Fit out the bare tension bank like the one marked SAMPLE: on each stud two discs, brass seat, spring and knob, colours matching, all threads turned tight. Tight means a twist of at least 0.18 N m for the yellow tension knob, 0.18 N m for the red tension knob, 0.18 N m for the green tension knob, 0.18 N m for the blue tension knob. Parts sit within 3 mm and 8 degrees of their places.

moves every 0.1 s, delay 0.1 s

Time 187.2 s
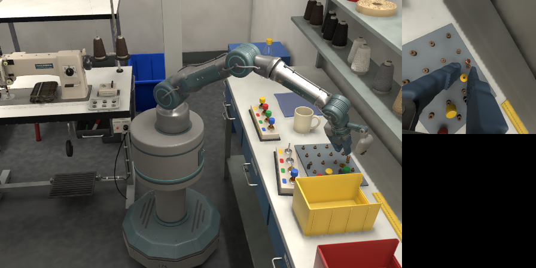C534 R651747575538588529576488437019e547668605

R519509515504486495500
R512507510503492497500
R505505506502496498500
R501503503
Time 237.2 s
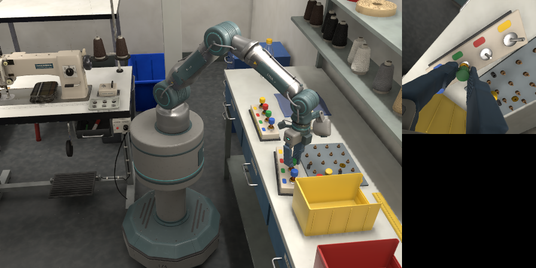C534 R594745554500600501591499542024e525644608

R499499495499560500500
R497499495499560501500
R496498495499560501500
R495498496499560501500
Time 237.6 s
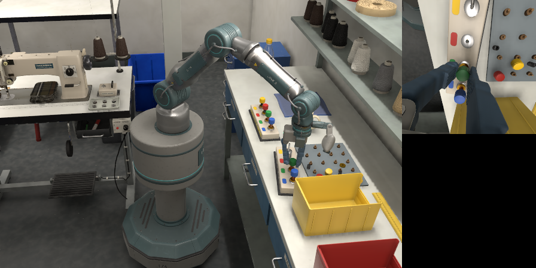C534 R594745551501600501590500457024e525645607

R494498497499560501500
R493498498499560501500
R492498499499561501500
R492498500499559501510
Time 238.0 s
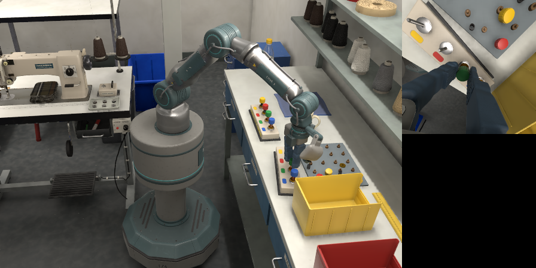C534 R593745550501600500525500403024e524645606

R493498502499551501509
R494498502499541501500
R496498502500524500500
R498499502500509500500
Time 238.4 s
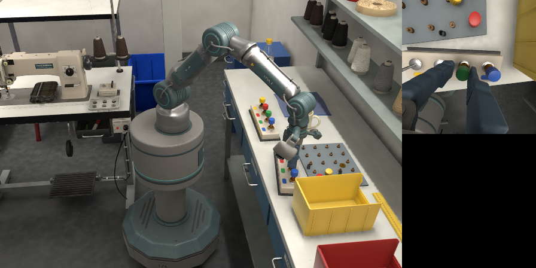C534 R590745550500600500458500409033e523644607

hold
hold
hold
hold
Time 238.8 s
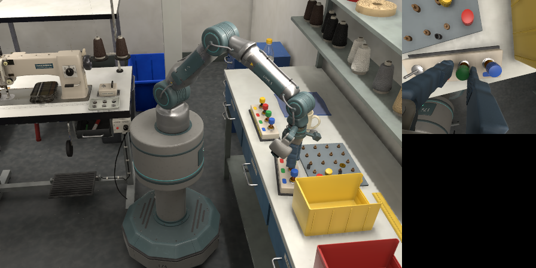C534 R590745550500600500455500411033e523644607

hold
hold
R501498501
hold
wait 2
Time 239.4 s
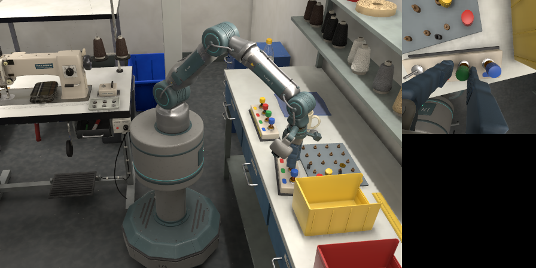C534 R590745550500600500455500411033e523644607

R501498500500484500500
R502498498500467500500
R505499498500452500500
R506499500500445500500
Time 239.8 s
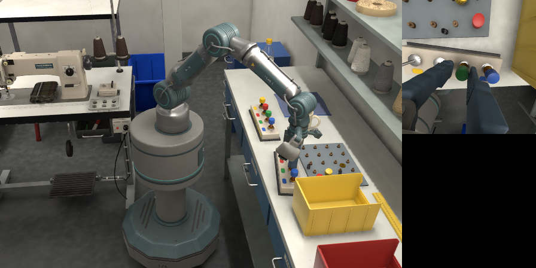C534 R592745549500600500495500400033e524645606

R507498502500441500500
R506498504500440500500
R505498505500440500500
R504499507500440500500
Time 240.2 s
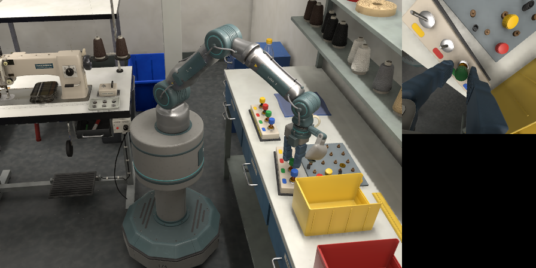C534 R595745550500600500573500431033e526646606

R503499508500440500500
R502498509501439500500
R500498509501439500500
R498498509501440500500
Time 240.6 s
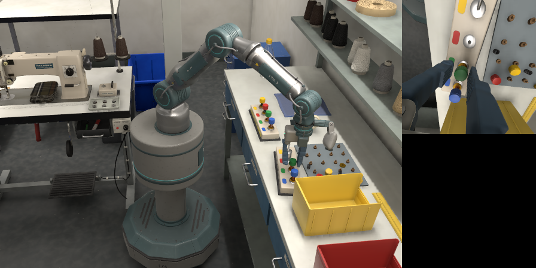C534 R596745553500600500599500513033e526645608

R496498508500440500500
R494498507500440500500
R493499506501440500500
R492499505501440500500
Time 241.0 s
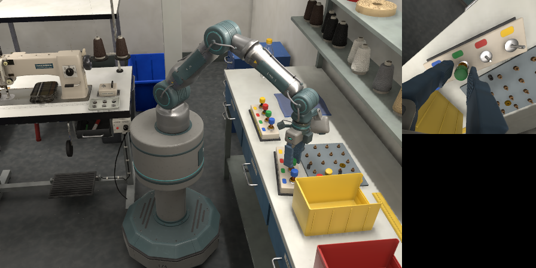C534 R594745556500600500554500584033e525643610

R492499503500440500500
R491498502500440500500
R491498500500440501500
R492499498500440501500
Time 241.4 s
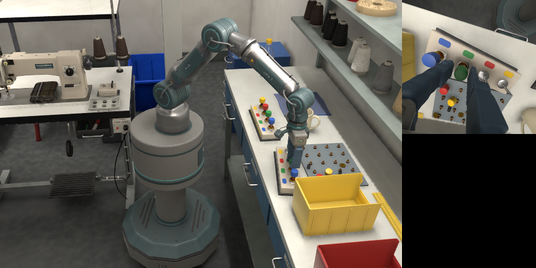C534 R590745556500600500470500595033e522641611

R493499497500440501500
R494498496500440500500
R495498495500440500500
R496498493500440501500
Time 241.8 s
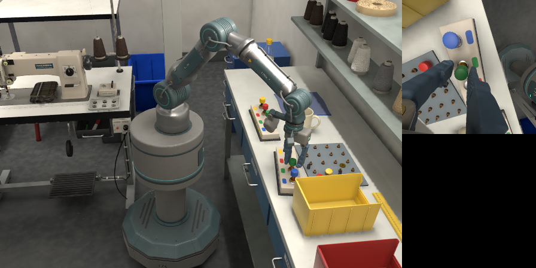C534 R588745554501600500408501538033e521641610

R498499493500440501500
R500499493500441500481
R502499495500448500500
R504498498500459500500
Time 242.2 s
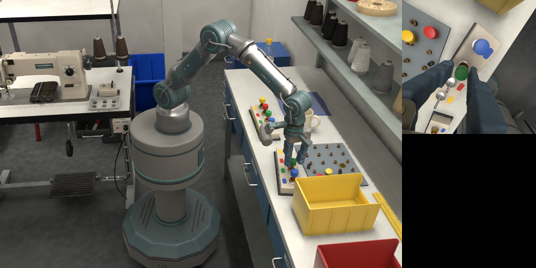C534 R589745551501600500410501457025e522642608

R501498500500476501500
hold
hold
hold
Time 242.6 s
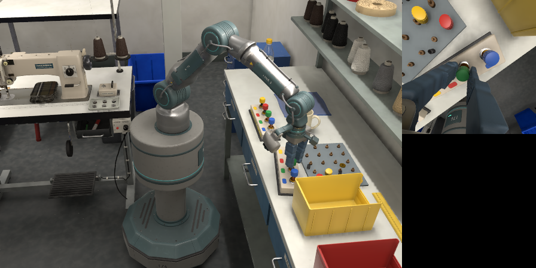C534 R589745551500600500421500439024e523643608

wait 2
R498498503500516500500
R498498505500533500500
R498498506499547500500
R498498507499555500500
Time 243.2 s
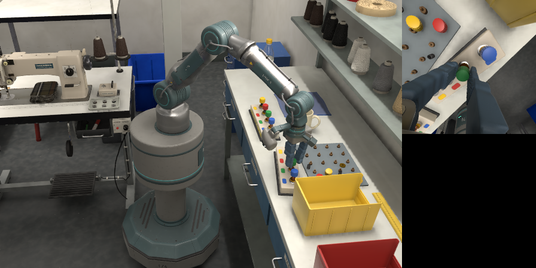C534 R589745551500600500406500466024e522642608

R500498508499560500500
R501498508500561499500
R502498507500560499500
R504498507500560499500
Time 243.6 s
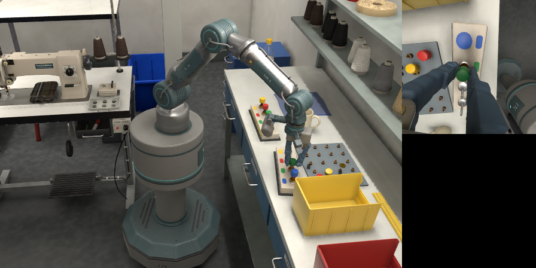C534 R589745554499600500413500549024e522642610

R505498505499560499500
R505498504499560499500
R506498503499560499500
R506498501499560499500
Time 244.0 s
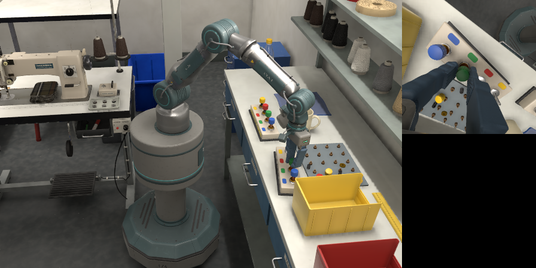C534 R591745556499600501482499598024e524643610

R506498500498560499500
R505498498498560499500
R505498497498560499500
R504498496498560500500
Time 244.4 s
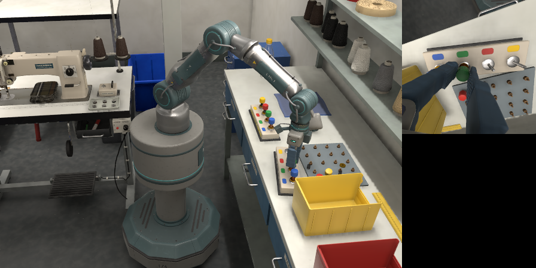C534 R594745555500600501564499577024e525644609

R502498495498560500500
R501498495499561500500
R499498495499561500500
R498498495499560500500
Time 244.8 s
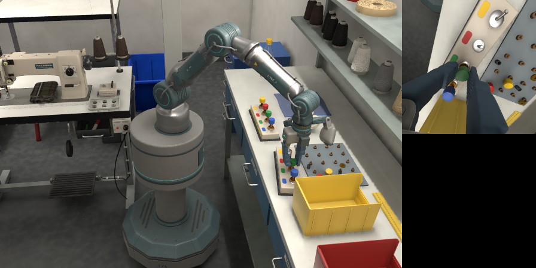C534 R595745553500600501600500499024e526645607

R496498495499560500500
R495498496499560501500
R494498497499560501500
R493498498499560501500
